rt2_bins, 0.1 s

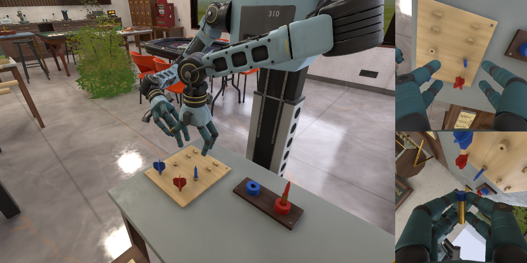R 488 -61 145, 26 90 -36, -76 -5 -65, 8, tips 19 -11 130, 19 13 131, -19 13 130, -19 -11 131. L 488 39 133, 0 -3 -100, -27 96 -3, 61, tips 19 39 131, 19 -39 131, -19 -39 131, -19 38 131. Base. Camera 828 403 487, -59 -61 -53, -71 70 -2

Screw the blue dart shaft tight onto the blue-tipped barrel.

0 128 128 128 133 142 122 255 128 128 128 128 128 128 128 128 128 128 128 128 128 128 121 129 127 135 113 128 128 128 128 128 128 128 128 128 128 128 128 128 128 128
